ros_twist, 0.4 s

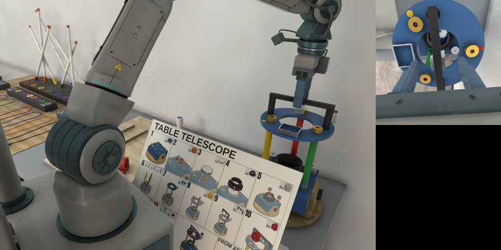R 593 -119 342, 0 0 -100, 95 32 0, 61. Base. Camera -87 -481 619, 56 69 -45, 78 -63 1

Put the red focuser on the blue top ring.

twist: {linear: {x: -0.002, y: 0.013, z: 0.065}, angular: {x: 0.00, y: 0.00, z: 0.00}}
gripper: {position: 0.061}
cmd_vel: {linear: {x: 0.000, y: 0.000}, angular: {z: 0.000}}
